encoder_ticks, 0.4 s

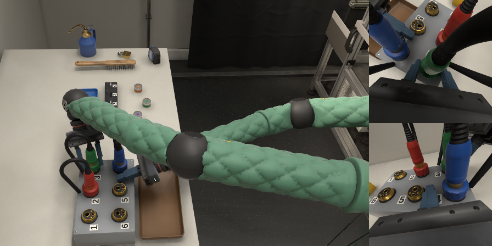R joints 64 -21 -81 61 -155 27 36, 738 649 93, 42 84 -33, 90 -45 0, 0. L joints 99 44 -127 49 -78 110 161, 835 692 103, -62 20 -76, 31 95 0, 48. Torso joints 647. Camera 46 1106 1183, 49 -51 -71, -67 -74 8
2771,1813,1126,2745,284,2354,2457,0,3170,2554,608,2611,1162,3300,3877,48,647

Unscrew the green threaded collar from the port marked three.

2772,1813,1124,2744,292,2359,2453,0,3144,2533,595,2496,1320,3342,4034,39,646
